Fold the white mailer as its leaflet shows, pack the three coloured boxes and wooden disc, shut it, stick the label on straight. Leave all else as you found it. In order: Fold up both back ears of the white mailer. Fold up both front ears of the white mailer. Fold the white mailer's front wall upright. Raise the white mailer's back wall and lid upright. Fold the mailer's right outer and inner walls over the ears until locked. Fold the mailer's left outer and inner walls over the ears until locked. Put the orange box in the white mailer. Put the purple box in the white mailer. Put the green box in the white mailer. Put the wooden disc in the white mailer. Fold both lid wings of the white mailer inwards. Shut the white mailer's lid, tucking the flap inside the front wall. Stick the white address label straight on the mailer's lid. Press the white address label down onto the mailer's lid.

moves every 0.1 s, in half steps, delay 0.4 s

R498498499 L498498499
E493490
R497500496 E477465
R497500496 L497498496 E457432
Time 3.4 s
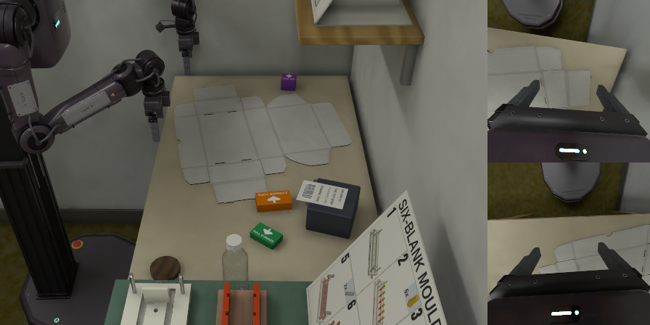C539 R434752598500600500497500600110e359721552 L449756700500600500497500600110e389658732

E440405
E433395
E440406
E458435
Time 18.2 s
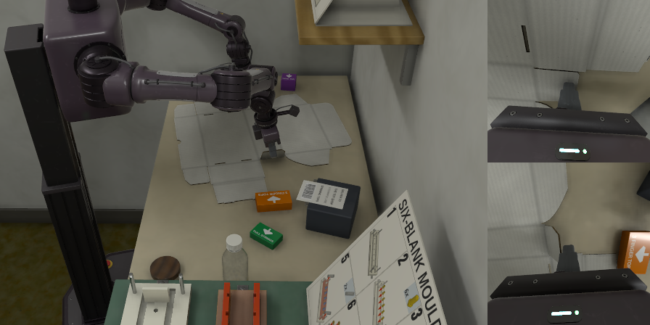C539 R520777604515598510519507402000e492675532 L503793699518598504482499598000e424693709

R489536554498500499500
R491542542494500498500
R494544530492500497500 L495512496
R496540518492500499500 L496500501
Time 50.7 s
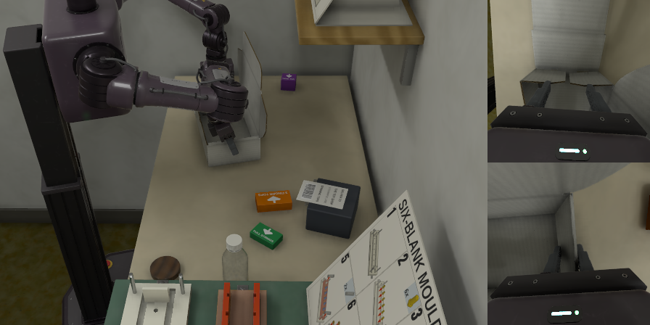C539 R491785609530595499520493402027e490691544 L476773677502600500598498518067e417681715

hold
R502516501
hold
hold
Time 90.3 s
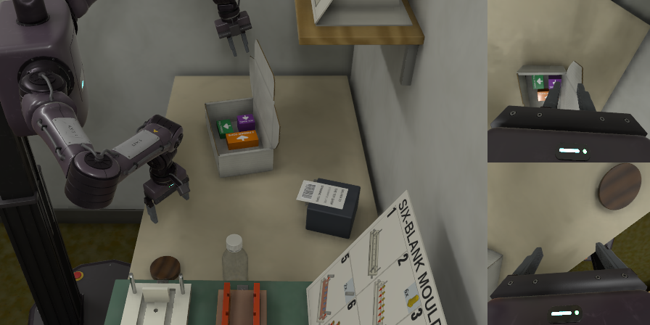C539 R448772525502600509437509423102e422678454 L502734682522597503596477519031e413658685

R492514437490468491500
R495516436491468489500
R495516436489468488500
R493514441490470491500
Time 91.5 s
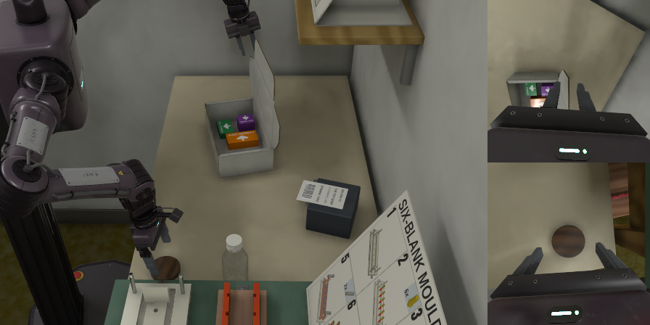C539 R445780496517599497485500401102e395673445 L504735683522597504596478519031e415658683

R497500501 L497500503
R497500503 L497502503
hold
hold
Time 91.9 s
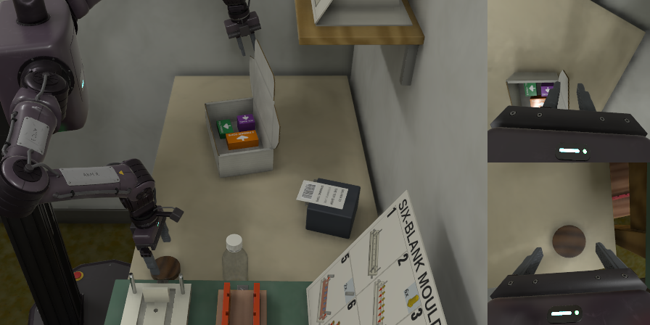C539 R445780496517599497486500401102e395673445 L504735683522597504596478519031e415658684

L496498501
hold
R500510500500500500496
R503530499
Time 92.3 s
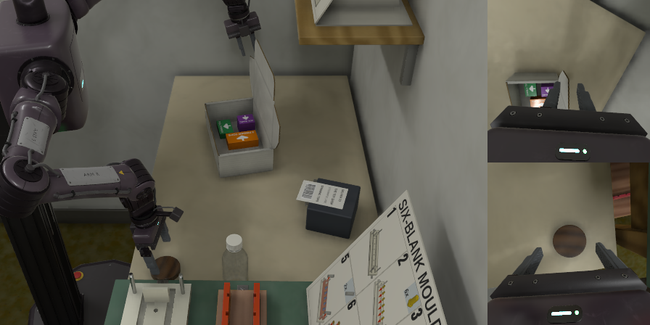C539 R445780496517599497486500401102e395673445 L504735683522597504596478519031e415658684

R503542499
R504546499
R503540499501500498496
R500526500501500498496
R497512501500500500496
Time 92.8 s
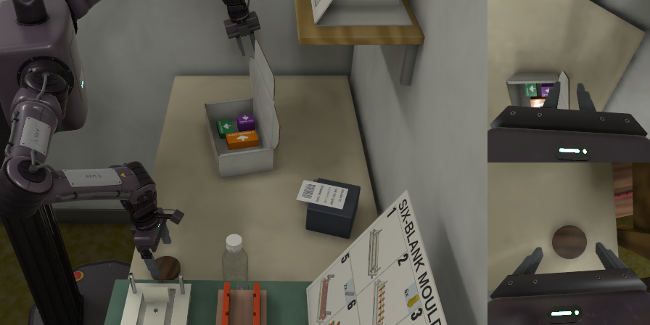C539 R446786496517599497486500401100e399674445 L503735683522597504596478519031e414658684

R497504501500500500496
R498500499500500500496
R498498499500500500496
R499498502500500500496
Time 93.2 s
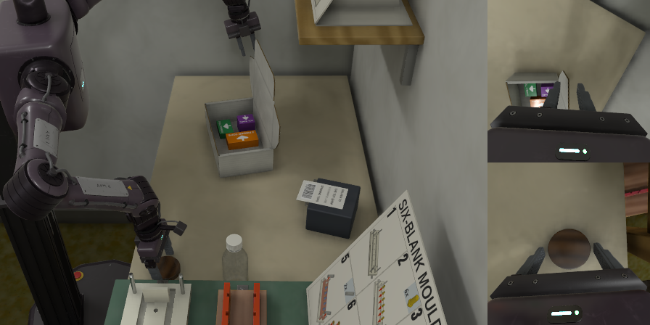C539 R446792496517599498486500401092e403676446 L503735683522597504596478519031e414658684

R499498502500500500496
R498498499501500498496
R498498499501500498496
R496500501500500500496
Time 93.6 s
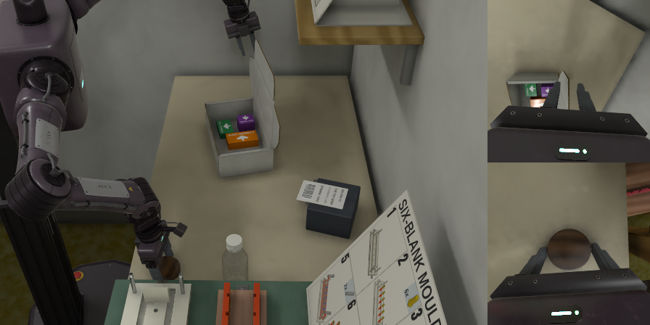C539 R446793496517599498486500401084e404676446 L503735683522597504596478519031e414658684

R503480509500496500500
R513444525500490500500
R529432549500482500500
R545450571500472500500
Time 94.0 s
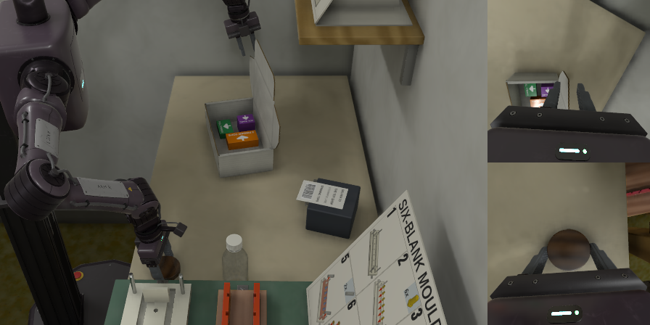C539 R446793496517598498486500401079e403676446 L503735683522597504596478519031e414658684

R556466584499464502500e598518535
R558472589498462499500e605512545
R560474590498462499500
R556476589500464500500
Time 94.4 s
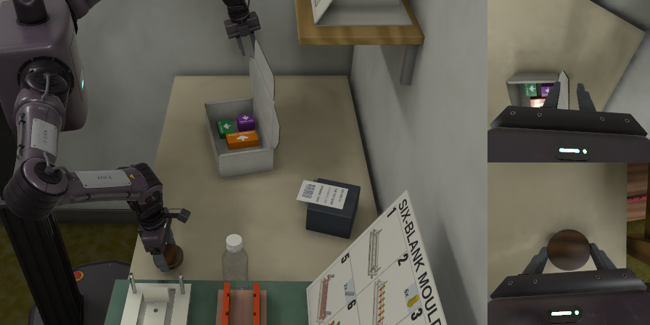C539 R451782503518598500496501400079e408676448 L503735683522597504596478519031e414658684

R554474588502464501500
R554472588501462498500
R557472587501462498500
R557474587500464500500
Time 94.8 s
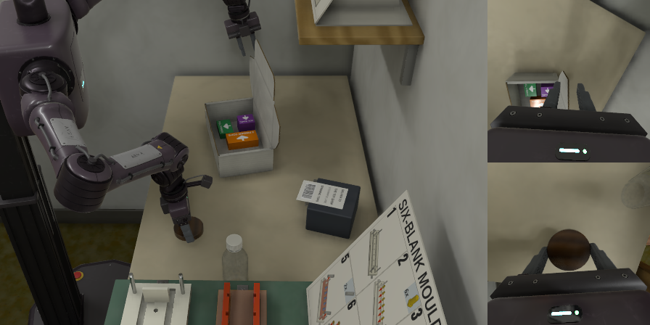C539 R465776523516599504525500403079e430678458 L504736683522597504596478519031e414658684

R556474589500464500500e564486578
R556474591501462498500
R549476591501462498500
R540482594502464501500
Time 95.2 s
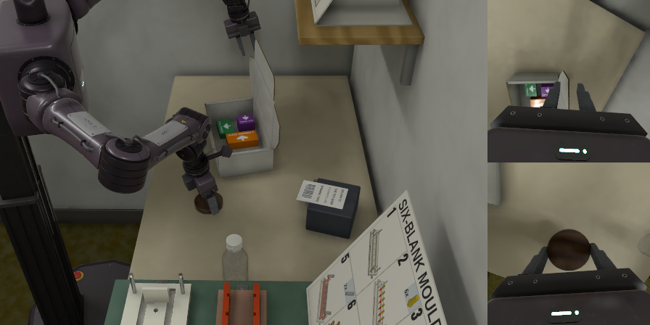C539 R479770545514599509554500416079e445678472 L503735684522597504596478519031e414658684

R528490599502464501500
R516496603501462498500
R509498605501462498500
R507500607501464498500
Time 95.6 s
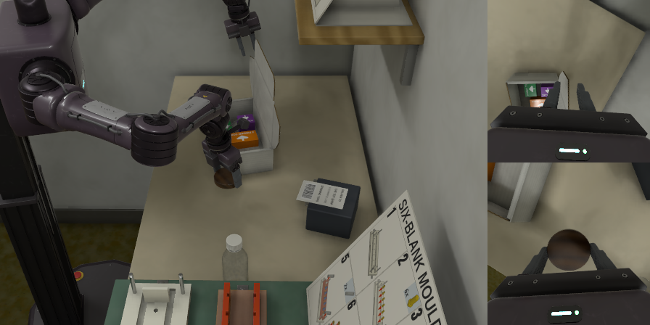C539 R490766565511599513576500435079e456676491 L504735684522597504596478519031e414658684

R507502605501464498500
R505504604500464500500
R505518592500468500500
R501542570501474498500
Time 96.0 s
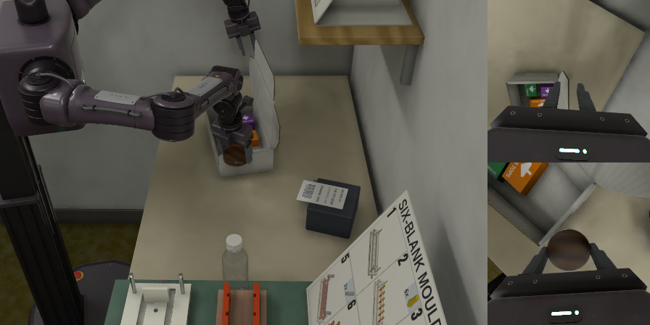C539 R494766589507599516591500459079e461676512 L504735684522597504596478519031e414658684

R500562540503484499500
R500572515
R501572498
R500562494
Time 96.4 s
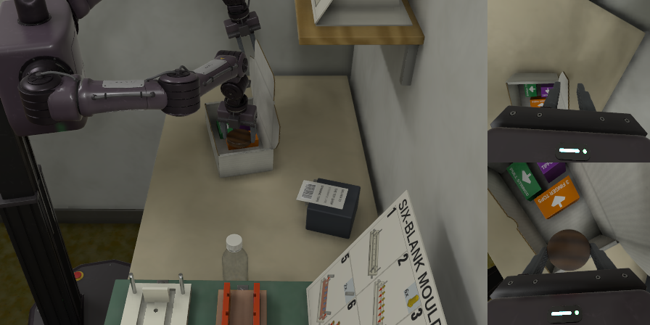C539 R495769608503599516598500480079e460678535 L503735684522597504596478519031e414658684

R497548495
R494536498
R497520497500500500510
hold
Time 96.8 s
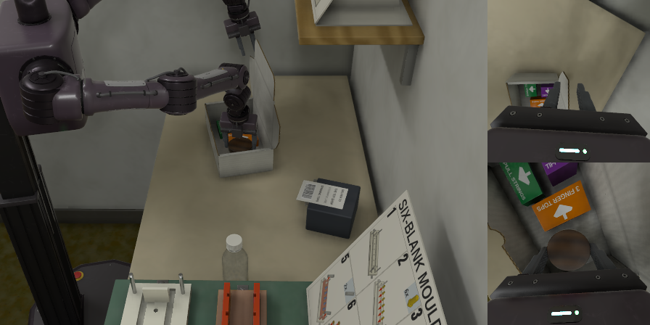C539 R496786612502598517599500485079e457687541 L504735684522597504596478519031e414658684

hold
R497498497
hold
R497498497
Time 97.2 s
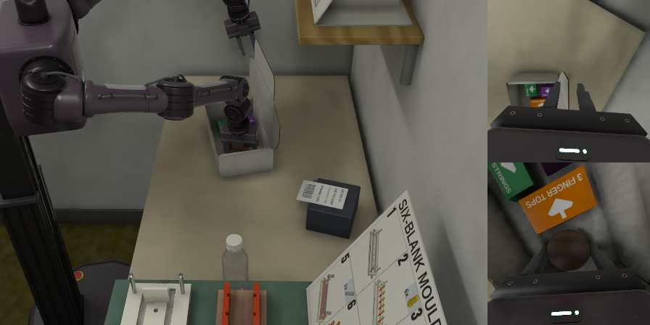C539 R495792612502598517599500485079e456690543 L503735684522597504596478519031e414658684

hold
hold
hold
hold
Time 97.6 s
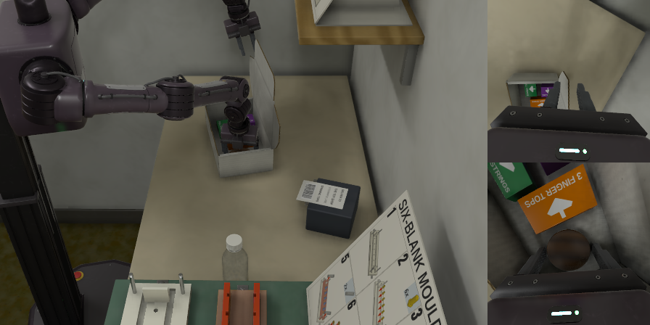C539 R495792612502598517599500485089e456690543 L503735684522597504596478519031e414658684

R498498493
hold
R497496495
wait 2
R495454496
R495410494500498500497
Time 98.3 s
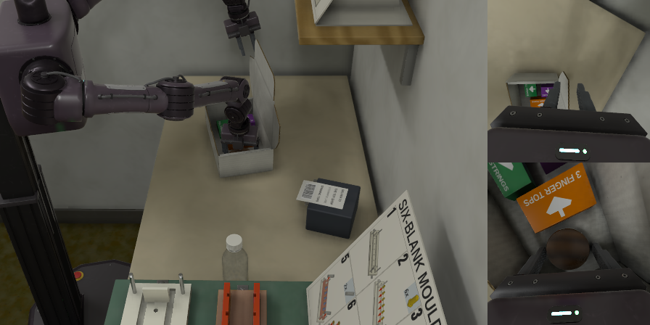C539 R496792611502598517599500485089e456690543 L503735684522597504596478519031e414658684

R501396484503498499500
R501402471504496501500
R506418447510494503500
R510438426514490502497
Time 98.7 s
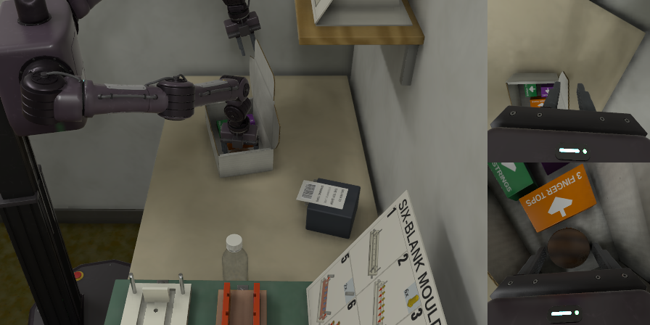C539 R496785611502598517599500485089e458684539 L504736684522597504596478519031e414658684

R513458410518488502500
R513466404520486502497
R513468404518486502500
R514466408518486503497
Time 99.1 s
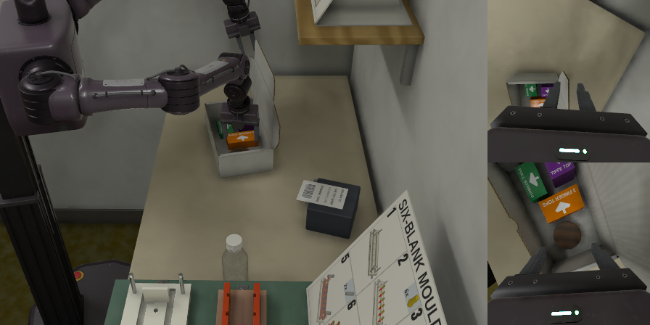C539 R497764601501597524599501490083e462675521 L503735684522597504596478519031e414658684

R525460418522486503500
R542454433522484503497
R560450468522484503500
R576448505522484503497
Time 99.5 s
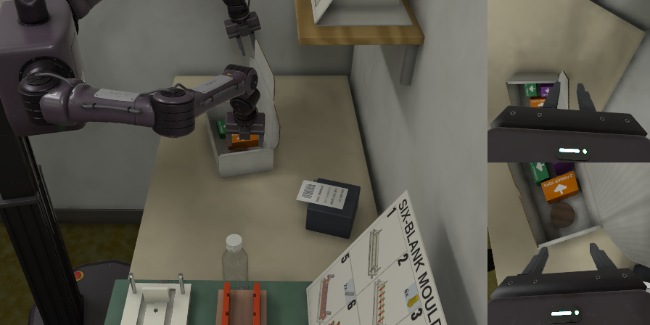C539 R501757580497593538600503501077e458672497 L504735683522597504596478519031e414658684

R582446527520486502500
R573450533516488501497e523478614
R543466522511492499500e514484582
R511484505503498499497
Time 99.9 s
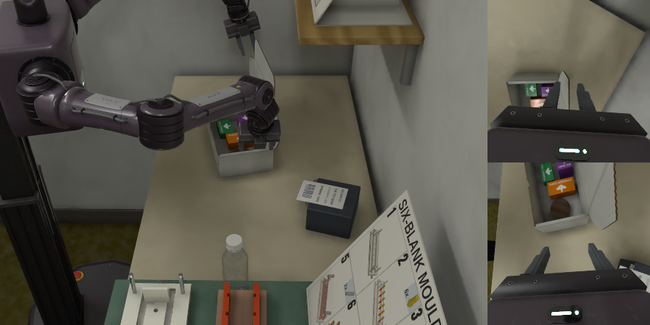C539 R511748572490586551599504512071e458670496 L503735683522597504596478519031e414658684

hold
R494498494500502500497
hold
R497500497500500500497
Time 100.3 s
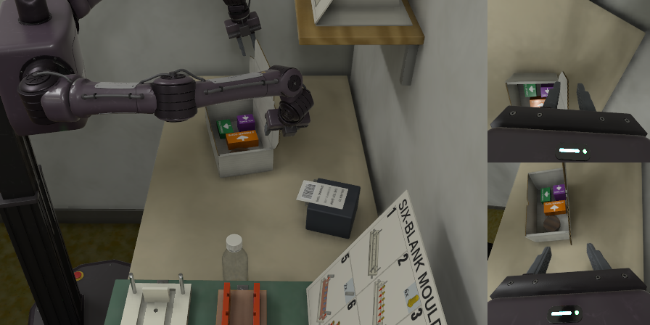C539 R525739578485580558598503520065e461666510 L504736684522597504596478519031e414658684

R496500499
R496500501500500500497
hold
R495498496500500500497
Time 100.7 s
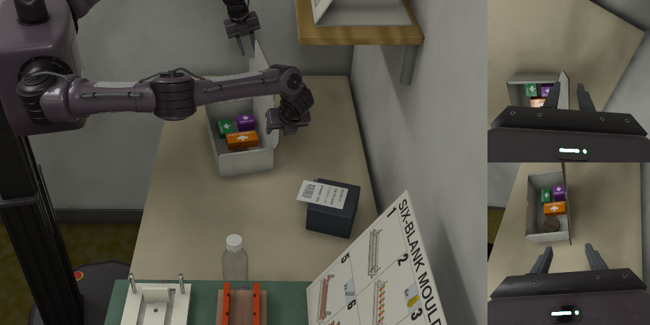C539 R525739577486580558598503520059e461666510 L504735684522597504596478519031e414658684

R495498496
R494498498500500500497
R494500498
R496500499500500500497
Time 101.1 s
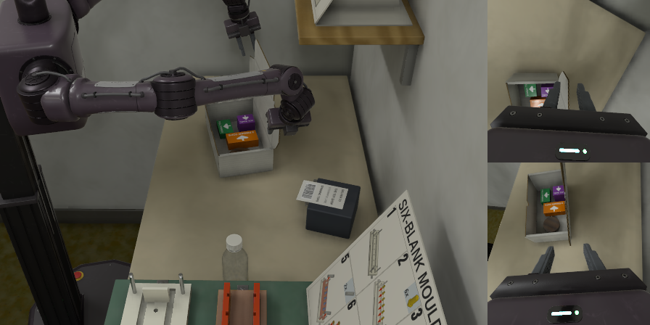C539 R525739577485580558598503520053e461666510 L503735684522597504596478519031e414658684

hold
R494498498501500498497
hold
R495498496502500501497
